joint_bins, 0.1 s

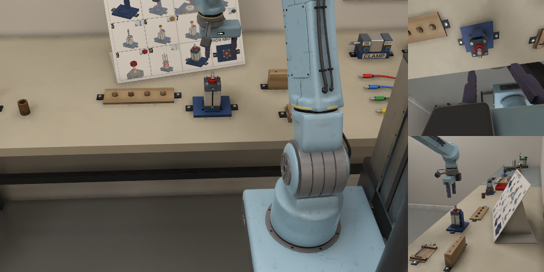R joints 86 25 25 104 -30 63 15, 246 -442 196, 0 -1 -100, -100 -5 0, 57. Torso joints 535. Camera 323 706 901, -4 -75 -66, -100 5 1

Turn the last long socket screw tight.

130 124 129 130 129 130 128 254 128
